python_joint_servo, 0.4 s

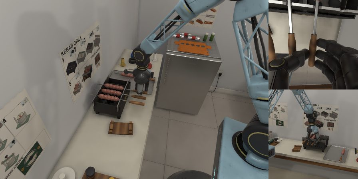R joints 21 29 6 115 -14 35 69, 626 -193 990, 1 -10 -100, 28 -96 10, 11, tips 0 -20 175, 30 15 178, 0 15 178, -30 14 177. Torso joints 555. Base. Camera 350 505 1658, 31 -68 -66, -89 -45 4
arm.servo_j([0.371, 0.507, 0.104, 2.002, -0.247, 0.612, 1.212])
arm.gripper.move(0.011)
arm.move_thumb(0.000, -0.020, 0.175)
arm.move_index(0.030, 0.015, 0.178)
arm.move_middle(0.000, 0.015, 0.178)
arm.move_ring(-0.030, 0.014, 0.177)
torso.move(0.555)
base.move(0.000, 0.000, 0.000)

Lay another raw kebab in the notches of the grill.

arm.gripper.move(0.014)
arm.move_thumb(0.000, -0.021, 0.175)
arm.move_index(0.030, 0.017, 0.178)
arm.move_middle(0.000, 0.016, 0.178)
arm.move_ring(-0.030, 0.015, 0.177)
